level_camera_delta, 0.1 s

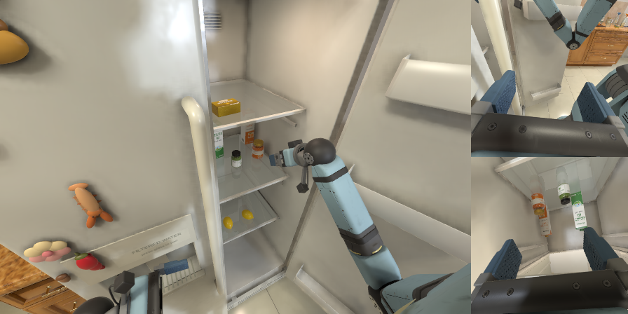R 178 386 511, -24 64 73, -95 0 -31, 94. L -110 470 140, 95 7 31, 30 10 -95, 94. Camera 671, 0 60 80, 100 0 0

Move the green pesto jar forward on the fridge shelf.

R500520500 L500520500500500500500
